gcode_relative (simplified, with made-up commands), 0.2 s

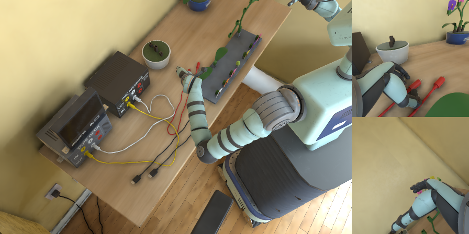R 490 -127 325, 7 99 12, 98 -9 19, 81, tips 13 -10 103, 18 89 104, 3 90 105. L 511 287 10, 32 -56 -77, -87 -50 0, 18, tips 14 -18 90, 14 -61 91, 5 -36 62. Base. Camera -211 701 1182, 41 -20 -89, -44 -90 0

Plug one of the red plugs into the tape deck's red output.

T1 G91 G1 X0.1 Y-0.3 Z-0.1
T2 G91 G1 X1.5 Y-2.7 Z-8.0 A0.0 B0.0 C0.0 S17.6
